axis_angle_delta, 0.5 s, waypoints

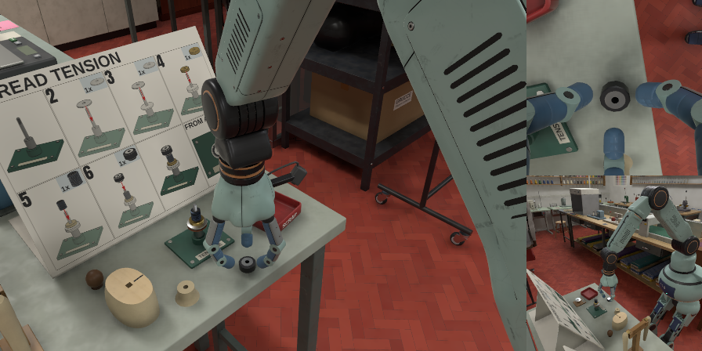R 476 -22 36, 1 0 -100, -86 51 -1, 40, tips 0 -28 147, 24 14 146, -24 14 147. Base. Camera 35 195 527, 71 -40 -58, -50 -87 -1

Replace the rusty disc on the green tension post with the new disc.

position: 6.5 3.2 7.0; rotation: 0.01 0.17 -0.99 0.5; index: 0.0 0.0 0.0; middle: 0.0 0.0 0.0
base: -0.1 0.0 0.0
